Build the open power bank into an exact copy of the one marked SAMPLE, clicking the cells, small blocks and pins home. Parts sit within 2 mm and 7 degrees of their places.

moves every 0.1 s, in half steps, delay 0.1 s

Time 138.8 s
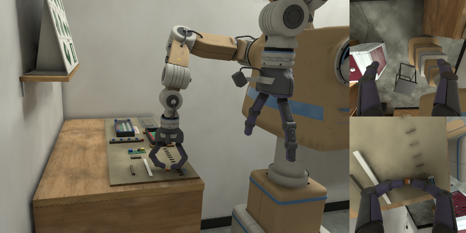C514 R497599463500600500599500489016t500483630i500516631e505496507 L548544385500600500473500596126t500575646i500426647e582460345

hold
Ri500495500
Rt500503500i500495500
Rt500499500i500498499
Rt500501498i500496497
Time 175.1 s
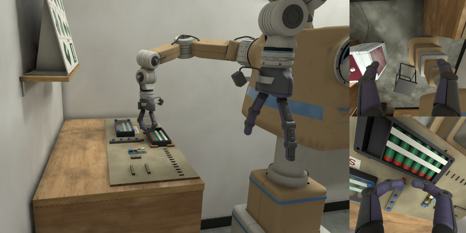C514 R472590534504600493560492420015t500484630i500515631e510500568 L548544385500600500473500596126t500575646i500426647e582460345

R487504496497544497500
R493504496499530498500
R499506498500518500500
R502508499500508500500
R504508501
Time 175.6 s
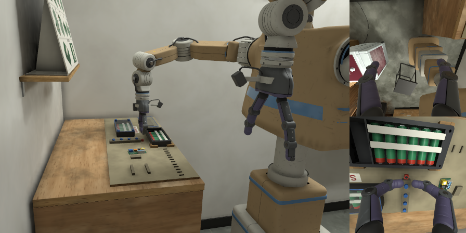C514 R468592533503599490528490405015t500484630i500515631e509503566 L548544385500600500473500596126t500575646i500426647e582460344

R502506501500500500500
hold
hold
hold
R502502499499498502500t500499500i500501500
R501510498499496502500
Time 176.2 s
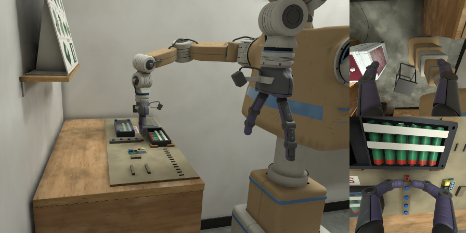C514 R468594533503599490527489404015t500484630i500515631e509504565 L548544385500600500473500596126t500575646i500426647e582460344

R501514498
R502514499
R504512499
R502506499t500505500i500495500
R502500499
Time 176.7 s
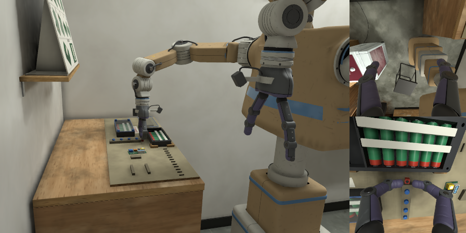C514 R468598533503599490528489405016t500483630i500516631e509506565 L548544385500600500473500596126t500575646i500426647e582460345

Rt500505500i500495500
Rt500504500i500495500
Rt500503500i500495500
Rt500499499i500499499
Rt500501498i500496497
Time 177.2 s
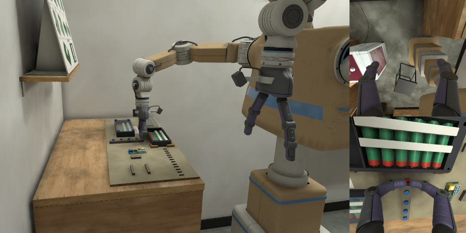C514 R468599532503599490528489405006t500489631i500511632e509506565 L548544385500600500473500596126t500575646i500426647e582460345

Rt500503497i500493495
R502496501t500504497i500492495
R502486501i500493496
R502474499t500505497i500492496
R502462494502492501500
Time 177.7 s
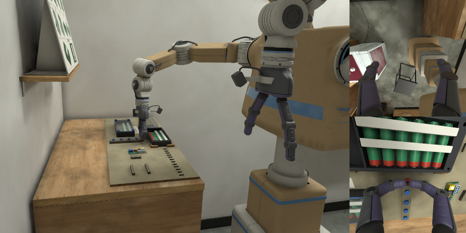C514 R468598533503599490528489405005t500488630i500510630e509506565 L548544385500600500473500596126t500575646i500426647e582460345

R502456488502478501500
R499466470502460501500
R496482453504442501500
R494492444503434503500
R494494444501432502500
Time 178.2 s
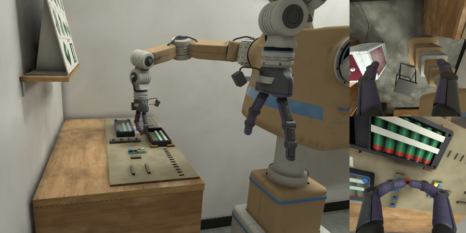C514 R467590527504600492554491416005t500488630i500510631e506501559 L548544385500600500473500596126t500575646i500426647e582460345

R496496446502434501500e480484429
R496496444502432501500e481484425
R494496446502434501500
R494498446502436501500
R494498446501434498500
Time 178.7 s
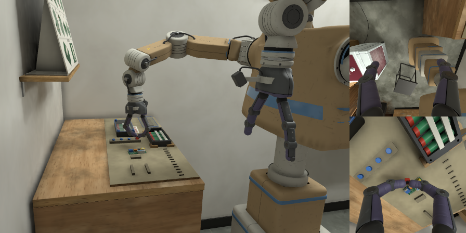C514 R465590512507600498593493464005t500488630i500510631e501498542 L548544385500600500473500596126t500575646i500426647e582460345

R495500448501434498500
R498504453501442498500
R499508462499452498500
R499508477498464499500
R500510487500476500500
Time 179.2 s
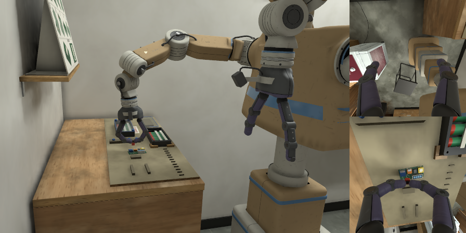C514 R463591499510599503598490520005t500488630i500510631e501499522 L548544385500600500473500596126t500575646i500426647e582460345

R503510497500488500500
R504510501500494500500
R503508503
R503506503
hold
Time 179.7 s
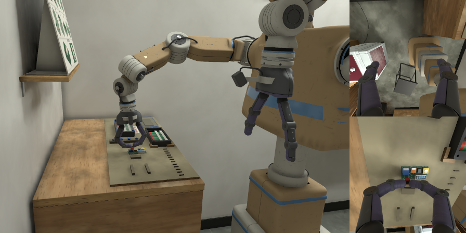C514 R462594497510599504594489532005t500488630i500510631e501501518 L548544385500600500473500596126t500575646i500426647e582460344

hold
hold
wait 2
R505498504
hold
hold
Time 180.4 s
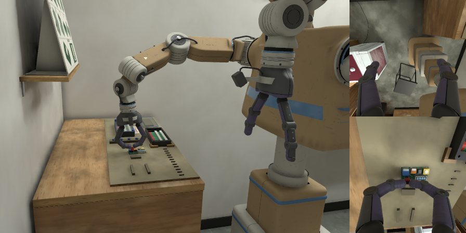C514 R462595497510599504594490532005t500488630i500510631e501502518 L548544385500600500473500596126t500575646i500426647e582460344

hold
R503502503500498500500t500508496i500487492
R505508504498496499500t500512493i500481487
R505512504
R504510501t500513492i500480487
R504510501e502524488
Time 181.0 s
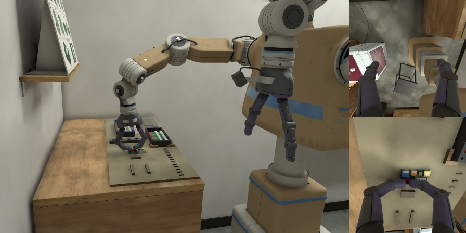C514 R463597497510599503594489533005t500488630i500510631e501503519 L548544385500600500473500596126t500575646i500426647e582460344

R504510501t500513491e504526489
R503512503i500480486
R505516504
R507516504501500504500
R507514504498500508500
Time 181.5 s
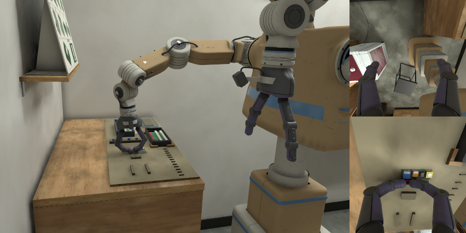C514 R462599497509600503594490533006t500489629i500511630e501506517 L548544385500600500473500596126t500575646i500426647e582460345

R506516508501500496500
R506516508505500483500
R507510504505502491500
R506498502499500504500e498506514
R505488504496498507500e493494531
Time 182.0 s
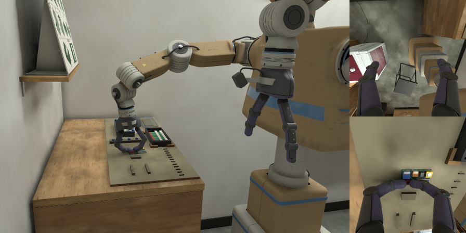C514 R462599497512599504594487532006t500489628i500511630e503509513 L548544384500600500473500596126t500575646i500426647e582461345

R505482504e496494513
Re500494500
hold
hold
hold
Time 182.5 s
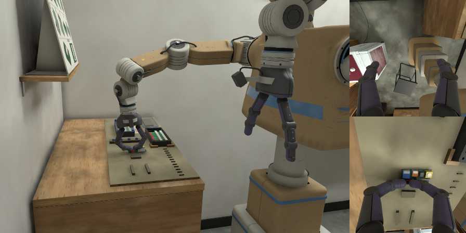C514 R462597497509600503594490533005t500489630i500510631e501507518 L548544385500600500473500596126t500575646i500426647e582460344

R505484504
R506472506
R509458524498502501500
R513448546495502503500e494448582
R522452580494502505500
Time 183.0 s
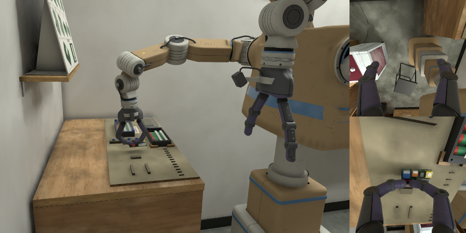C514 R463590500508600502594492533005t500489630i500510631e501503523 L548544385500600500473500596126t500575646i500426647e582460344

R528466607492502506500
R529476624490502505500
R529488624493502504500
R530494622492504506500
R529498618492504506500
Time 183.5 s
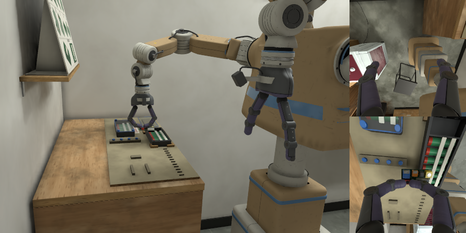C514 R469584527503600496595499531005t500489630i500510631e507494560 L548544385500600500473500596126t500575646i500426647e582460344

R527498609493502504500
R522500591495502503500
R516504565497502503500
R511508541
R507510519
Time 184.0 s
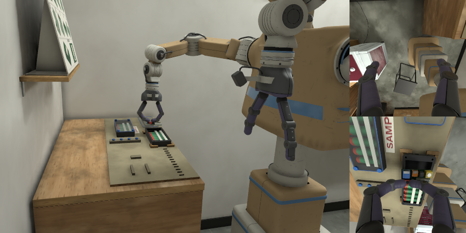C514 R474585554498599489596505529005t500489630i500510631e521497582 L548544386500600500473500596126t500575646i500426647e582460344

R505510504500500500500
R502508499
R502504499
hold
R502498499
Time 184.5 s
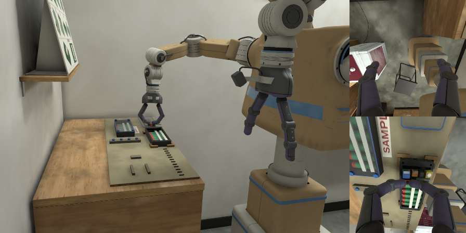C514 R475588555498599489596505529005t500489630i500510631e522498583 L548544385500600500473500596126t500575646i500426647e582460345

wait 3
Rt500513491i500480487
R503496497
R502496494
hold
R502496499
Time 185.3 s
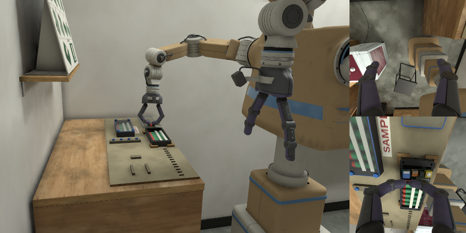C514 R475588555498599489596505529005t500489630i500510631e522499583 L548544385500600500473500596126t500575646i500426647e582460345

hold
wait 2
R502502499504502501500
R501506498508504502500
R501506498
R502504499
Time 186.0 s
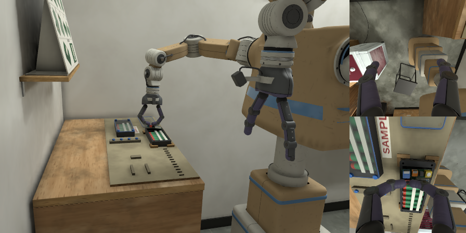C514 R474589555497600492596505527005t500489630i500510631e522499582 L548544385500600500473500596126t500575646i500426647e582460345

R504502501
R503500503502500501500
R504502501508500502500
R503506497513502504500
R504508495513502504500
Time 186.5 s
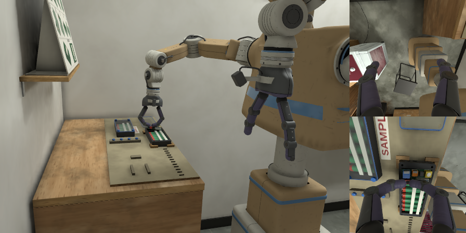C514 R475591555496600496596505527005t500489630i500510631e521499582 L548544385500600500473500596126t500575646i500426647e582460345

R503510497511502504500
hold
hold
R502496499
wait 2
R502502499499498498500
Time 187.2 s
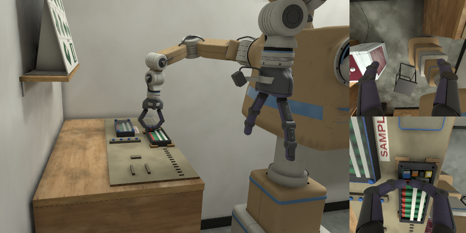C514 R475593555494600502596505526005t500489630i500510631e519500580 L548544385500600500473500596126t500575646i500426647e582460345

R502506499499498496500
R502506499
R504504499t500510493i500484490
Rt500504498i500494497
Rt500499500i500501500
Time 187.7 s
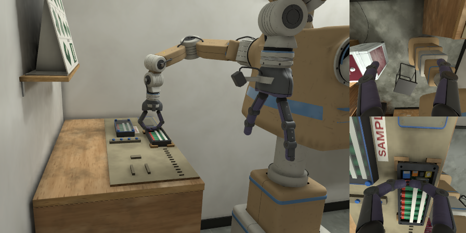C514 R475595555496600502596503527005t500489630i500510632e518501579 L548544385500600500473500596126t500575646i500426647e582460345

Rt500497500i500503500
Rt500495500i500505500
Rt500496500
Rt500497500
hold
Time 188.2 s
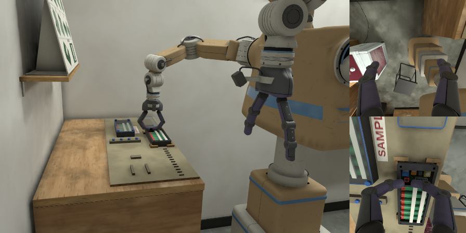C514 R475595555496600502596503527013t500485629i500514632e518501579 L548544385500600500473500596126t500575646i500426647e582460345

hold
Rt500499501
hold
Rt500499501
R502498499
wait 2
R502490499t500485501i500512500
R502478499502500501500t500474506i500524508
R506462495510502501500t500471513i500534515
R511452491516502501500t500474514i500527513
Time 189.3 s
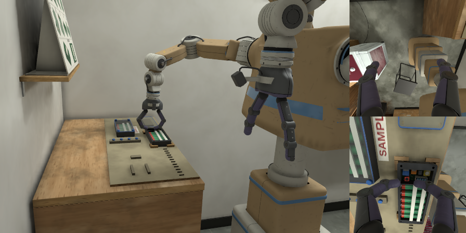C514 R475593555496600502596503527036t500472632i500524633e519500579 L548544385500600500473500596126t500575646i500426647e582460345

R523458480518502501500i500519507
R533470473520500502500t500493504i500509502e480474471
R532484476516500501500e480476469
R524492482511502499500i500502500e483486474
R513496491t500498500e490492484
